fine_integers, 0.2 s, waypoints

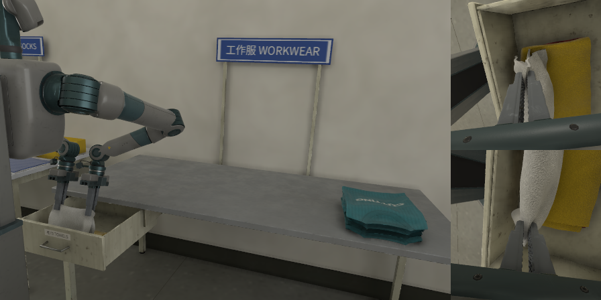R 297 -60 799, -31 0 -95, 95 -1 -31, 8. L 297 103 799, -31 0 -95, 95 0 -31, 7. Base. Camera -727 -930 1375, 94 26 -22, 28 -96 5
29660,-6021,79920,-20562,-20440,3224,846,29733,10308,79899,-20539,-20454,3227,654,0,0,0

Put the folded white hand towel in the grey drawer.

32075,-6096,78746,-20507,-20384,3322,465,32048,10331,78718,-20469,-20378,3356,405,-1,7,4
